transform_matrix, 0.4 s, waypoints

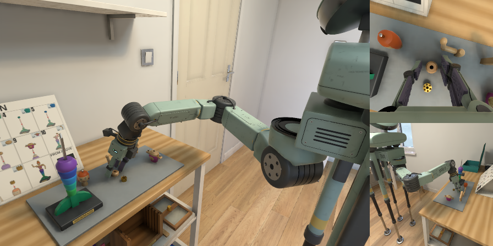R 762 132 37, 42 7 -91, 17 -99 0, 44. Base. Camera 214 548 498, 48 -79 -39, -84 -54 5
matrix: 0.892 0.172 0.418 0.762 0.157 -0.985 0.071 0.132 0.424 0.003 -0.906 0.037; gripper: 0.044
base: 0.000 0.000 0.000

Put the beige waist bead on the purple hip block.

matrix: 0.894 0.178 0.412 0.761 0.164 -0.984 0.070 0.131 0.418 0.005 -0.909 0.037; gripper: 0.020
